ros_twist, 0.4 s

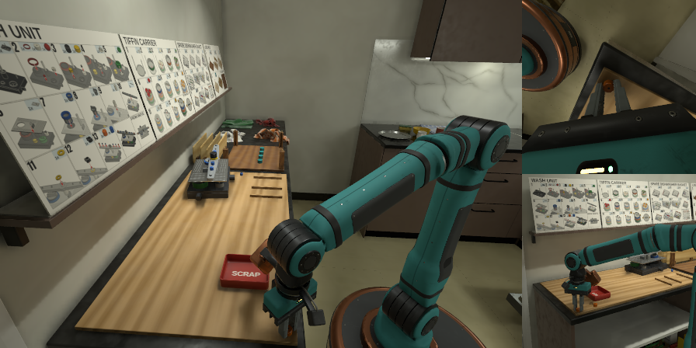R 512 252 28, 0 0 -100, 78 62 0, 18. Camera 574 646 579, 1 -91 -42, -100 -2 2

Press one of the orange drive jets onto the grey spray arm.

twist: {linear: {x: -0.001, y: -0.001, z: 0.085}, angular: {x: 0.00, y: 0.00, z: 0.00}}
gripper: {position: 0.009}
